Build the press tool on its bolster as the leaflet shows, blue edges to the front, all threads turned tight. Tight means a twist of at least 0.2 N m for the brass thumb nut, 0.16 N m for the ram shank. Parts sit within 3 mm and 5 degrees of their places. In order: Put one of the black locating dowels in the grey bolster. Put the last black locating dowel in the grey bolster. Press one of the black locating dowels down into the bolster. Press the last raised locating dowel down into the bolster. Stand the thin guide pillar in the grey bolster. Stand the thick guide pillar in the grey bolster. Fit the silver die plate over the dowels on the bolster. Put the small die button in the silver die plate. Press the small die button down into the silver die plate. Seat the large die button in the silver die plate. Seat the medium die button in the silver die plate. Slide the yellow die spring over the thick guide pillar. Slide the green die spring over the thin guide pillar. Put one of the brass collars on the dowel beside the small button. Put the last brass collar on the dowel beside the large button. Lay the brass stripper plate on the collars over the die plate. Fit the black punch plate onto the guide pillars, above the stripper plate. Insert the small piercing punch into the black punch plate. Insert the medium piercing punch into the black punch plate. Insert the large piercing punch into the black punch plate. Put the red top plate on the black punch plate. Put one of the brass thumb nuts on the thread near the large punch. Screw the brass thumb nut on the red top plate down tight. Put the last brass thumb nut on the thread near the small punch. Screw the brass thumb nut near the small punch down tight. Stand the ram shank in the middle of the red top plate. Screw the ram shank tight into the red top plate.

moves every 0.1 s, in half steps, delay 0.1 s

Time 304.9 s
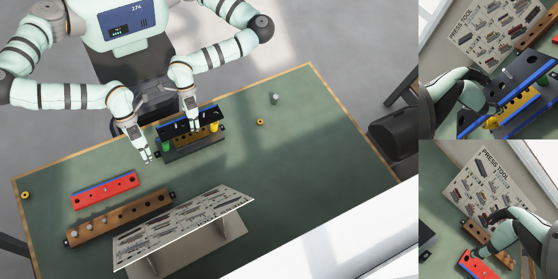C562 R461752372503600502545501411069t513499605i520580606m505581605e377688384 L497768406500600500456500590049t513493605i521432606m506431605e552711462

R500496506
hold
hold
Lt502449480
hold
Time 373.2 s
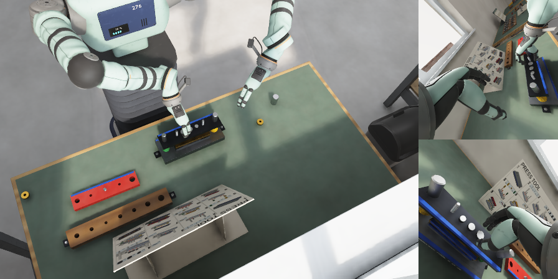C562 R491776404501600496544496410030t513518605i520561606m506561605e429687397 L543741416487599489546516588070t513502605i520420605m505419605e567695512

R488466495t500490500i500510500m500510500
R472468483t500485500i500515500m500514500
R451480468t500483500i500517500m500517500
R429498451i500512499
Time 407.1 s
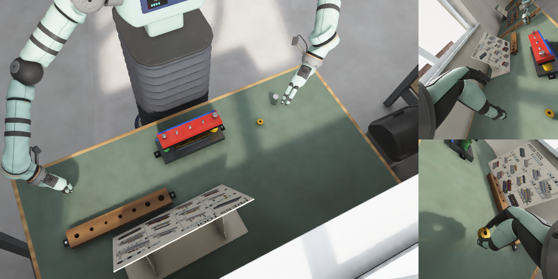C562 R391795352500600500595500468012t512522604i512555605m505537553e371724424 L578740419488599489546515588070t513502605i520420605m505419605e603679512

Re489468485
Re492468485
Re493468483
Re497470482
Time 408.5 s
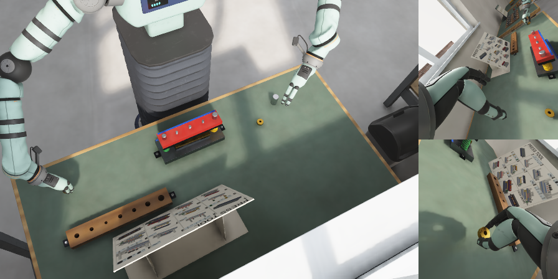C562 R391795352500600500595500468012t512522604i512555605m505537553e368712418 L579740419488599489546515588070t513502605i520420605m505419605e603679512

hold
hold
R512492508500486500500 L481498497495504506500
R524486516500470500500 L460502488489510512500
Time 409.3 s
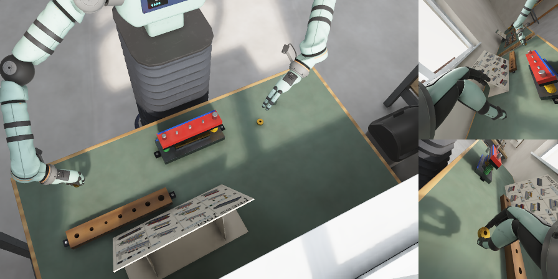C562 R400792357500600499600500504011t512522604i512555605m505537553e371713416 L563742414471594481553532578070t513502605i520420605m505419605e602690508

R570472538501418501500 L444504482487516521500e480572480
R569472540501418501500 L465502491492508512500e484556488
R569470540501420499500 L484500500e490532496
R570470538501420499500 L495498503499500501500e496510499
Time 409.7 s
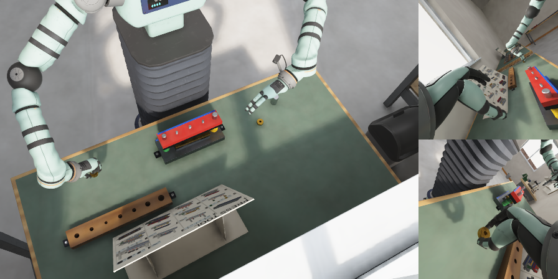C562 R417786365500600499574501567011t512522604i512555605m505537553e377713410 L549743408453585477555548568070t513502605i520420605m505419605e598705503

R572472539501418501500
R570472538501418501500
R569472537500418500500 L503498503
R570472538500420500500
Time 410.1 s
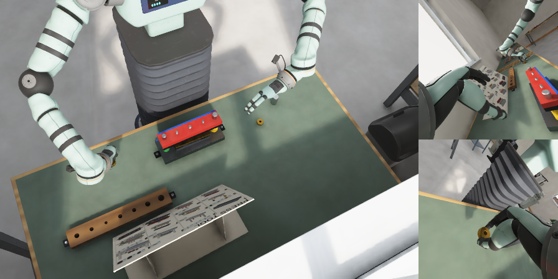C562 R431781372500600500528501596011t512522604i512555605m505537553e387712404 L549743408453585477555549568070t513502605i520420605m505419605e598706503

R570472538501420501500
R568472538501420501500e567486469
R568474538501420501500
R568472538500420500500
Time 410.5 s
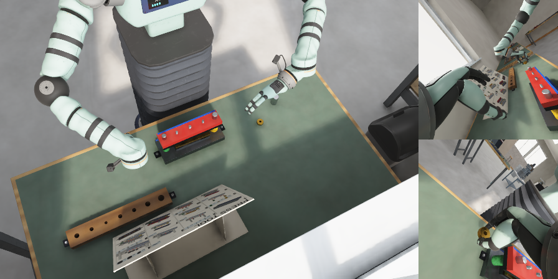C562 R448775381499600499459500591011t512522604i512555605m505537553e400710397 L549743408453585477555549568070t513502605i520420605m505419605e598706503

R569472537501420499500
R569474537503420500500e579470479
R566474537500422500500e582458479
R566472537500422500500e581458486
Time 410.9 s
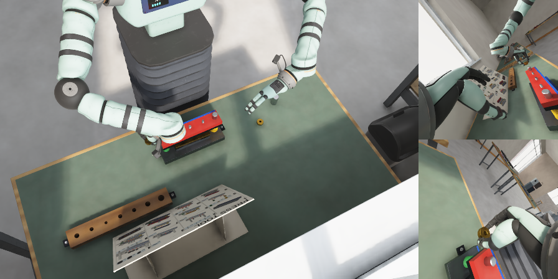C562 R464770389500600500413500549011t512522604i512555605m505537553e416706393 L550743408453585477555549568070t513502605i520420605m505419605e598706503

R566472537500422500500e580462494
R565474536500422500500e577466501
R559482533500430500500e567476506
R547492528501440499500e552486508
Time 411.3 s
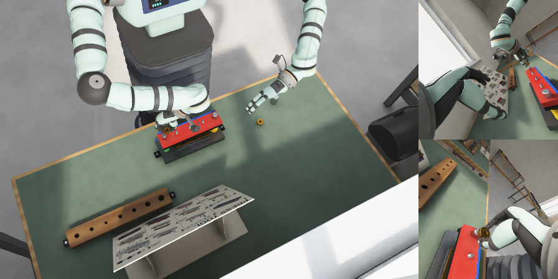C562 R479765397499600499400499491011t512522604i512555605m505537553e434697391 L550743409453585477555549568070t513502605i520420605m505419605e598706503

R529510518501450499500
R513524509500460500500
R503528505500478500500
R499522501
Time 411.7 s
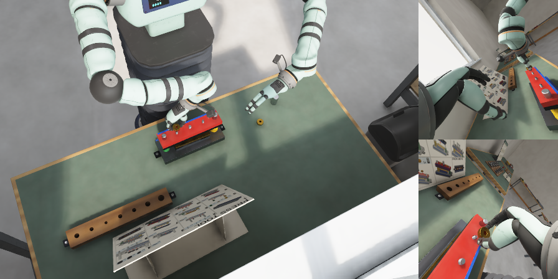C562 R485768400499600500410499457011t512522604i512555605m505537553e441699393 L550743409453585477555549568070t513502605i520420605m505419605e598706503

R497510500
R496502502501500499500
hold
hold
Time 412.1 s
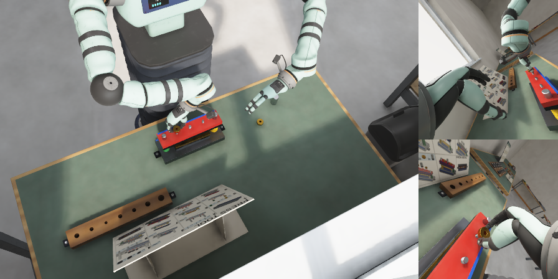C562 R485771401500600500410500456011t512522604i512555605m505537553e441702394 L550743409453585477555549568070t513502605i520420605m505419605e598706503

hold
hold
L496496499
R496498499
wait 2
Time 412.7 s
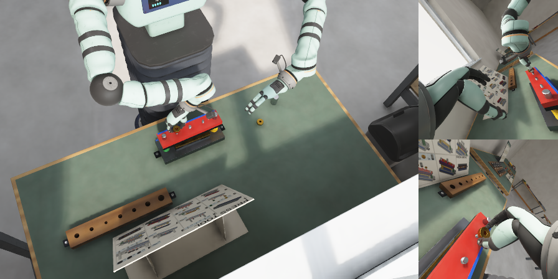C562 R485771400500600500410500456011t512522604i512555605m505537553e440702394 L550743408453585477555549568070t513502605i520420605m505419605e598706503

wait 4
R499496501497500500500
R497496503494500500500
hold
hold
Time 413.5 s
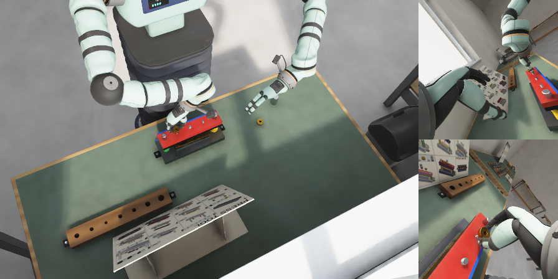C562 R485771400500600498410499456011t512522604i512555605m505537553e441702394 L550743408453585477555549568070t513502605i520420605m505419605e598706503

R499502501
R499506501
R497506500
R497504500
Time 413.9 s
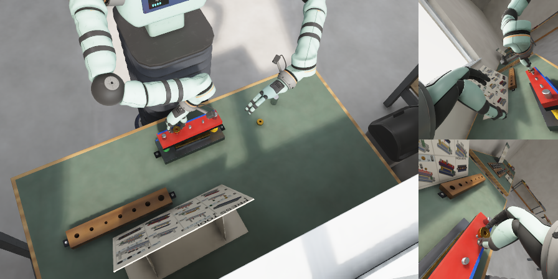C562 R485772400499600498410499456011t512522604i512555605m505537553e441703394 L550743408453585477555549568070t513502605i520420605m505419605e598706503

hold
hold
hold
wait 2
R496502502
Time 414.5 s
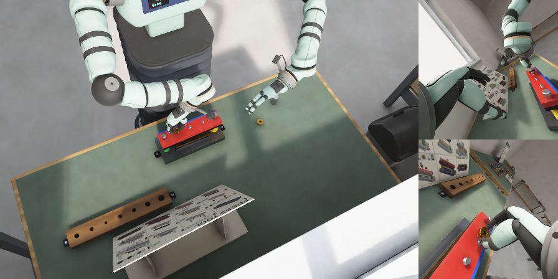C562 R485773400499600498410499456011t512522604i512555605m505537553e441703394 L550743408453585477555549568070t513502605i520420605m505419605e598706503

R496504502
R499504501
R499504501500504500500
R497502500500526500500
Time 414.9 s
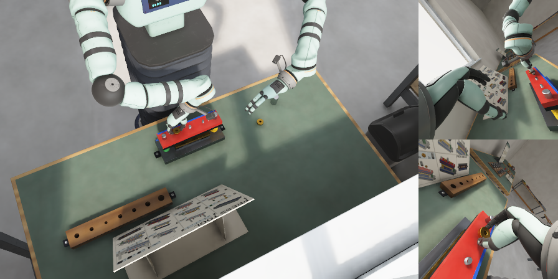C562 R485774400499600498410499456011t512522604i512555605m505537553e441704395 L550743408453585477555549568070t513502605i520420605m505419605e598706503

R497500500500554500500
R497500503499580499500 L497498500
R499500501499598499500t504517495
R499500501500604500500
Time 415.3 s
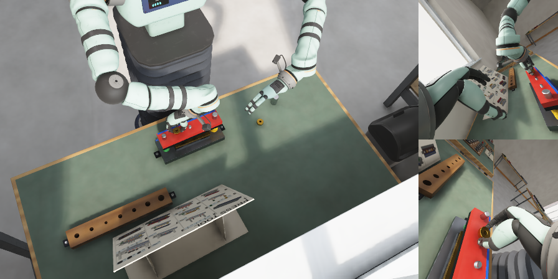C562 R485774401499600498400499502011t511522604i512555605m505537553e444702395 L550743408453585477555549568070t513502605i520420605m505419605e598706503

R499500501500604500500
R497500500500606500500
R497500500501606499500
R497500500500606497500
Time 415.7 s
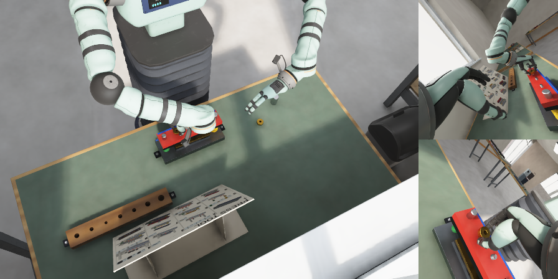C562 R485774401497600499424499565011t512522604i512555605m505537553e441701393 L549743408453585477555549568070t513502605i520420605m505419605e598706503

R497500500499606499500
R497500500500606500500
R499500499501606499500
R497500500500606497500
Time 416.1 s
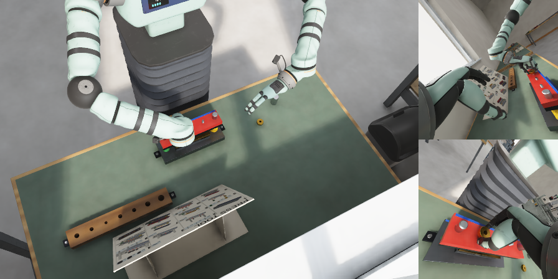C562 R485774400497600500505500600011t513522604i512555605m505537553e426702391 L549743408453585477555549568070t513502605i520420605m505419605e598706503

R497500500500606497500
R499500499501608499500
R497500497500606500500e431478509
R496500499499596499500
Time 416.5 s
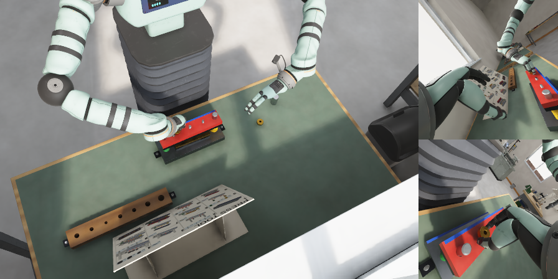C562 R485774400498600501576500565011t513522604i512555605m505537553e406702393 L549743408453585477555549568070t513502605i520420605m505419605e598706503

R497500500499586499500
R497500503501582499500e463512515
R497500503503582497500t501516495e448572537
R497500503500588497500
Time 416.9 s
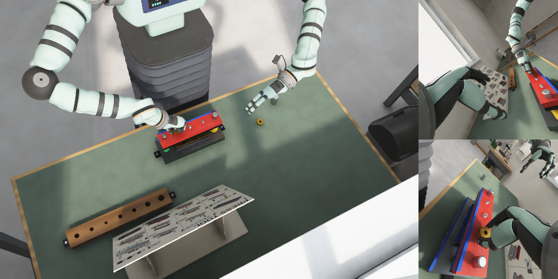C562 R485774400499600502600501506011t512522604i512555605m505537553e397698394 L549743408453585477555549568070t513502605i520420605m505419605e598706503

R497500503496598499500
R497500500496604499500
R497500500497606497500
R497498500499608499500
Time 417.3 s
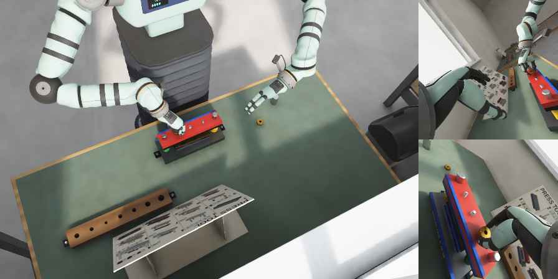C562 R485774400501600501578500437011t512523604i512556605m505537553e392718404 L549743408453585477555549568070t513502605i520420605m505419605e598706503

R497500500499608499500
R497498500497600500500
R499498501496562502500
hold
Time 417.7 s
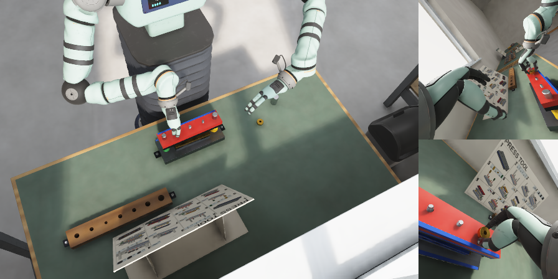C562 R485774400502600500514500401011t512522604i512555605m505537553e405740417 L549743408453585477555549568070t513502605i520420605m505419605e598706503

hold
hold
hold
R497498500
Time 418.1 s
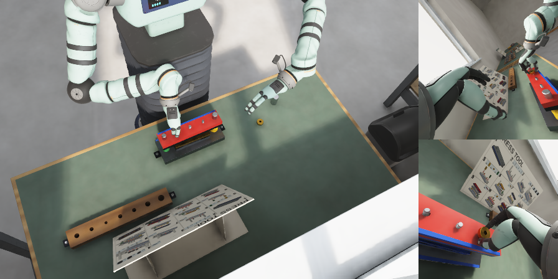C562 R485774400501600499511498401011t511522604i513555605m505537553e408743420 L549743408453585477555549568070t513502605i520420605m505419605e598706503

hold
hold
hold
R497498500501498501500t503513497i502488496
R497498500503492503500t501504499i501496499
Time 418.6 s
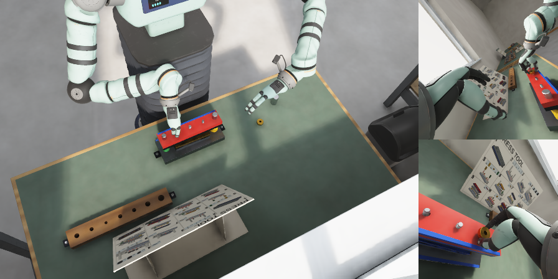C562 R485774400501600499511498401011t511522604i513555605m505537553e408743420 L549743408453585477555549568070t513502605i520420605m505419605e598706503

R499498501501484501500t500499500i500501500
R499498501500474500500i500501500
R500498500500454500500t500498500i500502500e463446454
R499498501500434500500t499498500i500502500
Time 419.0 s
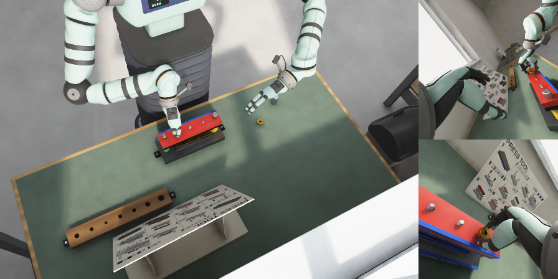C562 R485774400500600500523500403014t512520604i512557605m505537553e405740417 L549743408453585477555549568070t513502605i520420605m505419605e598706503

R499498501501414501500t500496500i500505500m500500501
R499498501503402500500t500497500i500504500m500499505
R499496501503396500500t501499500m500499506
R497496503503396500500m500499506
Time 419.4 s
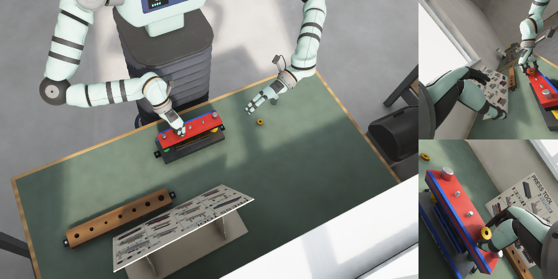C562 R485775400499600500575501434019t512517604i513561605m505537555e394723406 L549743408453585477555549568070t513502605i520420605m505419605e598706503

R499496504501400499500m500500505
R500494503501406499500
R500494497503410500500
R500494497503412500500
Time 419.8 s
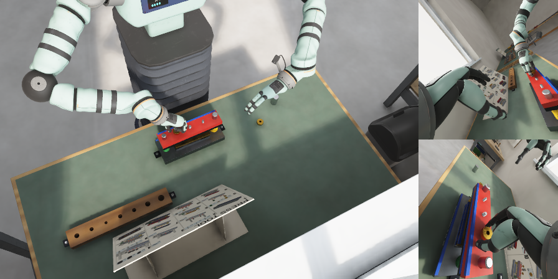C562 R485775401499600499600501505019t512517604i513562605m505536562e394704397 L549743408453585477555549568070t513502605i520420605m505419605e598706503

R501494501501408499500
R502494504503400500500
R499496504503396500500
R499496504501394499500
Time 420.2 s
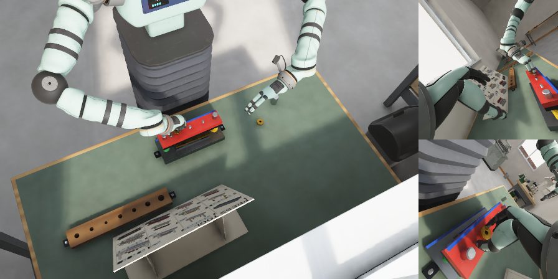C562 R485774400499600499573501569019t512517604i513562605m505536562e405701393 L549743408453585477555549568070t513502605i520420605m505419605e598706503

R499496504500394500500
R499496501499396501500
R499496501499396501500e592490498
R499496501499396501500
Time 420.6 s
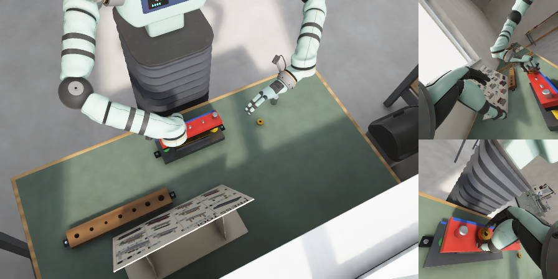C562 R485774401501600500501500600019t512517604i513562605m505536562e422704392 L549743408453585477555549568070t513502605i520420605m505419605e598706503

R497496500497396503500
R494498500497394503500
R496498499499394501500
R497498500497396500500
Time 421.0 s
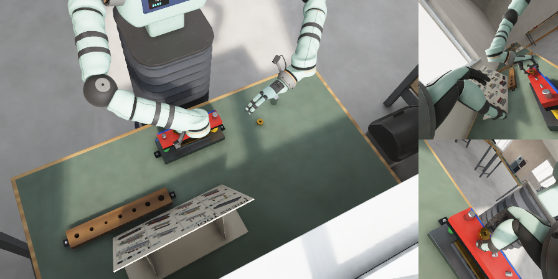C562 R485774401500600501436500577019t512517604i513562605m505536562e437702393 L549743408453585477555549568070t513502605i520420605m505419605e598706503

R497496500497416500500
R499496499499458501500
hold
hold
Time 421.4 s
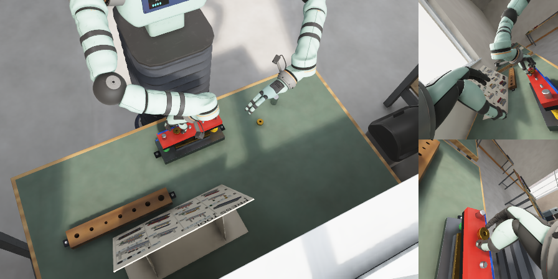C562 R485774401500600500402499519019t512517604i513562605m505536562e443702394 L549743408453585477555549568070t513502605i520420605m505419605e598706503

R496498502499500499500t500502500i500497500
R496498502t500505500i500494500
hold
Rt500499500i500494500
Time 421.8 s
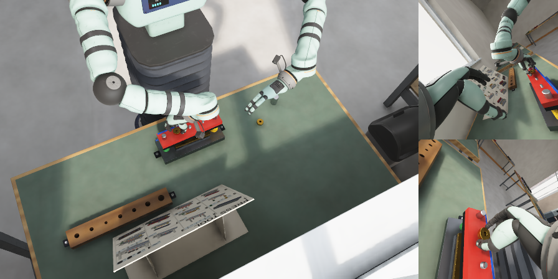C562 R485774400500600500402500518017t512518604i513560606m505536562e442702394 L549743408453585477555549568070t513502605i520420605m505419605e598706503

Ri500494500
Rt500501500i500498500
Rt501508499i501493498
Rt501514497i502488496m500500497
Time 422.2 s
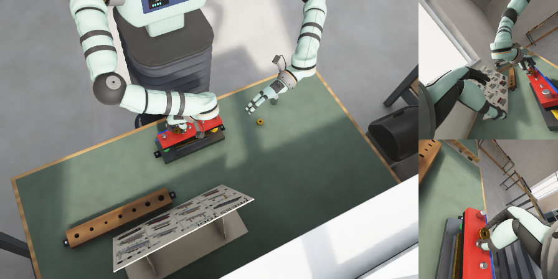C562 R484774400500600500402500519015t512518604i513555606m505536562e442702394 L549743408453585477555549568070t513502605i520420605m505419605e598706503

R499498501500504500500t502518495i503484494
R499498501500524500500
R499498501500552500500t501517496i502484495m500500497
R499496501500578500500
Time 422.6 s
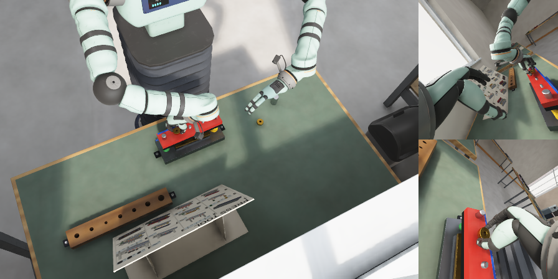C562 R485774401500600500404500527012t513521604i514554605m505536559e442702394 L549743408453585477555549568070t513502605i520420605m505419605e598706503

R497496503499598499500i502484494m500500497
R497498503499606499500
R499498501501608499500t503516496m500500497
R497498500501608499500
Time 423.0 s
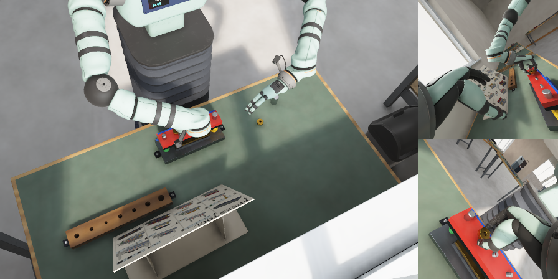C562 R485774401499600499444500583012t511521604i514554605m505537556e435702393 L549743408453585477555549568070t513502605i520420605m505419605e598706503

R499498501499606499500e419502495
R499498501499606499500t504517496m500501498
R497498500500608497500
R499498499500608497500
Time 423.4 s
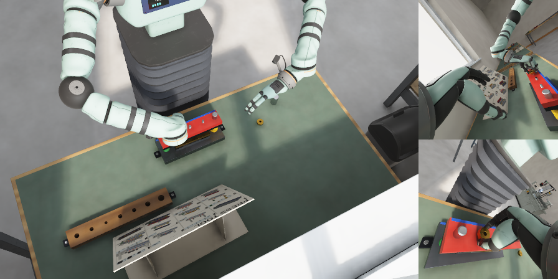C562 R485774401499600499523501597012t511521604i514554605m505537554e417703391 L549743408453585477555549568070t513502605i520420605m505419605e598706503

R497498500499606499500e428482509
R497498500499598499500t505516495i501485495
R497498500499590499500
R497498503499586499500e465494509
